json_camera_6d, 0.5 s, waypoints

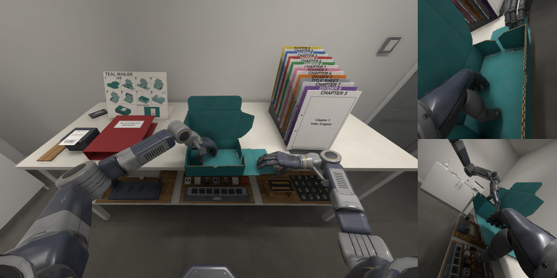R 262 145 632, -61 53 59, -78 -54 -31, 78, tips 15 0 124, 21 93 125, 4 93 125, -12 94 121, -27 91 108. L -5 92 675, 1 76 65, -79 41 -46, 60, tips 22 -7 124, 21 -82 125, 4 -81 125, -12 -85 121, -28 -87 109. Base. Head 0 41. Camera 1330, 0 -75 -66
{"right": {"position": [0.262, 0.145, 0.632], "rotation": [-0.158, 0.651, -0.743, -0.779, -0.544, -0.311], "gripper": 0.078, "thumb": [0.015, 0.000, 0.124], "index": [0.021, 0.093, 0.125], "middle": [0.004, 0.093, 0.125], "ring": [-0.012, 0.094, 0.121], "little": [-0.027, 0.091, 0.108]}, "left": {"position": [-0.005, 0.092, 0.675], "rotation": [0.619, 0.511, -0.597, -0.786, 0.409, -0.465], "gripper": 0.060, "thumb": [0.022, -0.007, 0.124], "index": [0.021, -0.082, 0.125], "middle": [0.004, -0.081, 0.125], "ring": [-0.012, -0.085, 0.121], "little": [-0.028, -0.087, 0.109]}, "base": [0.000, 0.000, 0.000], "head": [0.004, 0.718]}

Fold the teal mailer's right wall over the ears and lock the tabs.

{"right": {"position": [0.220, 0.070, 0.569], "rotation": [-0.165, 0.646, -0.745, -0.862, -0.461, -0.209], "gripper": 0.078, "thumb": [0.015, 0.000, 0.125], "index": [0.021, 0.093, 0.125], "middle": [0.004, 0.094, 0.125], "ring": [-0.012, 0.094, 0.121], "little": [-0.027, 0.095, 0.107]}, "left": {"position": [-0.009, 0.102, 0.685], "rotation": [0.621, 0.513, -0.593, -0.784, 0.408, -0.467], "gripper": 0.058, "thumb": [0.015, -0.009, 0.125], "index": [0.021, -0.083, 0.125], "middle": [0.004, -0.083, 0.125], "ring": [-0.012, -0.085, 0.121], "little": [-0.028, -0.087, 0.109]}, "base": [0.000, 0.000, 0.000], "head": [0.003, 0.718]}
